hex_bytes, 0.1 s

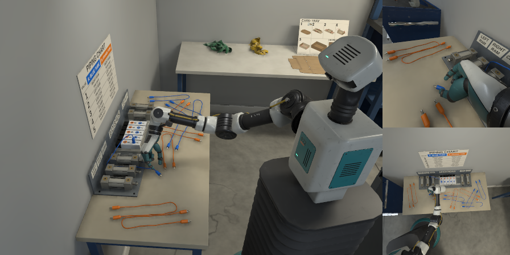R -144 951 943, 31 88 -35, -74 0 -67, 14, tips 15 26 124, 16 68 126, 6 44 74, -10 40 66, -21 39 60. Base. Camera 1864, 1 61 79, 100 -2 0

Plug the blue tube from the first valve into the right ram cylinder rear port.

7E37FD851800800800D8B800800800800800800800800800800800800800800800800800800
